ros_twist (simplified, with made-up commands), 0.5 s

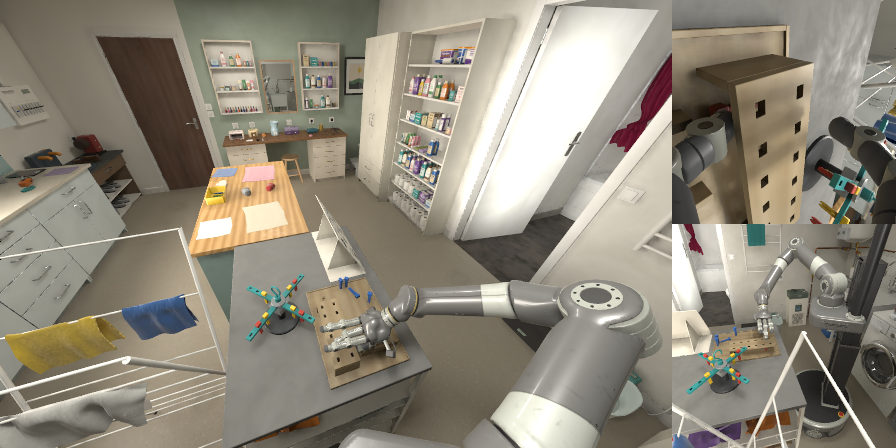R 407 183 945, -28 68 -68, -27 63 73, 79, tips 0 -52 176, 30 123 158, 0 50 178, -30 125 157. Base. Camera 27 169 1738, 80 12 -58, 14 -99 0

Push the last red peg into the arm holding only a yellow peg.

twist: {linear: {x: -0.003, y: 0.008, z: -0.007}, angular: {x: 0.00, y: 0.00, z: 0.00}}
gripper: {position: 0.080}
thumb: {thumb_x: 0.000, thumb_y: 0.000, thumb_z: 0.000}
index: {index_x: 0.000, index_y: 0.000, index_z: 0.000}
middle: {middle_x: 0.000, middle_y: 0.000, middle_z: 0.000}
ring: {ring_x: 0.000, ring_y: 0.000, ring_z: 0.000}
cmd_vel: {linear: {x: 0.000, y: 0.000}, angular: {z: 0.000}}
